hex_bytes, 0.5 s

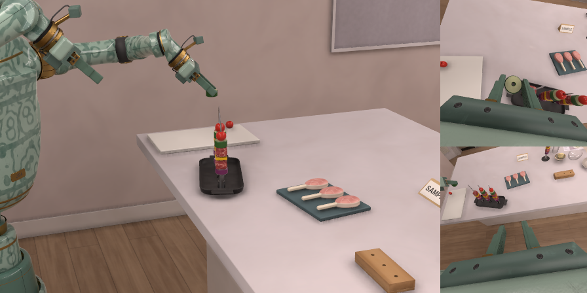R -293 343 1559, 66 70 27, 38 -1 -92, 34. L -31 502 2064, 71 70 5, 7 0 -100, 34. Base. Camera 734, 0 32 95, 100 1 0

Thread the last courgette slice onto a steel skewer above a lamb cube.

800800800800800800B0E726B746B479D7FB850B3B800800800
